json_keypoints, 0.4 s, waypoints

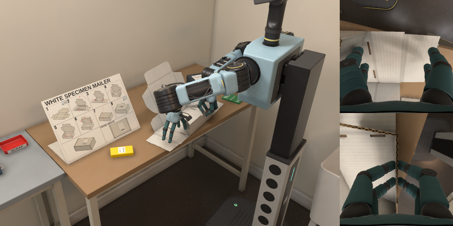R 335 -14 58, 1 -1 -100, -100 -6 -1, 0, tips 19 -6 127, 19 7 128, -19 7 127, -19 -6 127. L 369 223 43, 0 0 -100, -6 100 0, 112, tips 18 66 131, 19 -68 130, -19 -66 131, -19 66 131. Base. Camera -428 1284 991, 52 -67 -53, -78 -62 1
{"right": {"points": [334.2, -13.7, 177.8, 344.8, -13.7, 57.8, 324.8, -14.9, 57.7], "thumb": [18.7, -6.1, 126.7], "index": [18.6, 6.6, 127.6], "middle": [-18.6, 6.6, 127.4], "ring": [-18.6, -6.0, 127.0]}, "left": {"points": [369.9, 223.3, 163.1, 365.1, 288.9, 43.1, 373.6, 157.4, 43.2], "thumb": [18.3, 66.0, 131.4], "index": [18.6, -67.8, 130.3], "middle": [-18.6, -65.9, 131.0], "ring": [-18.6, 66.1, 131.0]}, "base": [0.0, 0.0, 0.000]}

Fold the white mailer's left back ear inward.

{"right": {"points": [334.4, -13.3, 173.5, 344.7, -13.5, 53.5, 324.7, -14.7, 53.5], "thumb": [18.6, 7.4, 119.2], "index": [18.6, -20.7, 109.1], "middle": [-18.6, -19.7, 109.0], "ring": [-18.6, 21.0, 107.1]}, "left": {"points": [439.3, 308.0, 159.1, 433.8, 373.5, 39.0, 442.2, 242.1, 39.1], "thumb": [18.3, 65.9, 131.5], "index": [18.6, -66.7, 131.1], "middle": [-18.6, -66.1, 131.0]}, "base": [0.1, 0.2, 0.000]}
